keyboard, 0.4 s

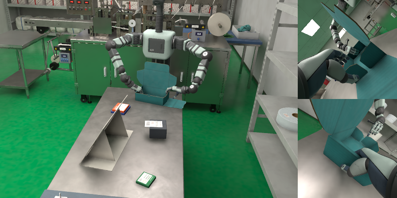R -50 992 2124, 14 94 30, 96 -5 -29, 3, tips 17 34 102, 18 50 104, 4 49 103, -11 49 101. L 205 931 2003, -53 83 20, 77 56 -31, 54, tips 12 -6 105, 18 -73 106, 3 -73 106, -11 -73 102. Base. Camera 1814, 1 44 90, 100 -3 0

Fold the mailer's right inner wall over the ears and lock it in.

R> x2 L> d105 f14 s28 j2 thumb 0 1 0
